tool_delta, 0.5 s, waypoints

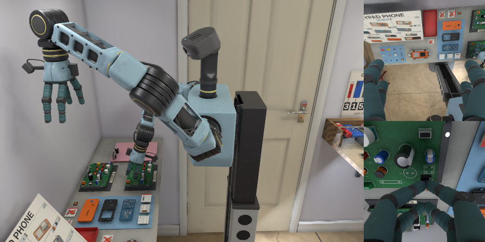R -237 753 1094, -34 94 0, 3 1 -100, 0, tips 18 -5 131, 19 10 132, -19 5 131, -19 -6 131. L -319 280 716, 0 100 0, 5 0 100, 112, tips 19 66 131, 19 -66 131, -19 -66 131, -19 66 131. Base. Camera 813, 0 41 91, 100 0 0

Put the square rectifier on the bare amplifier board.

R506509512499500500501t500505498i500491496m500493497r500507497 L499501500500500500500 B500500500
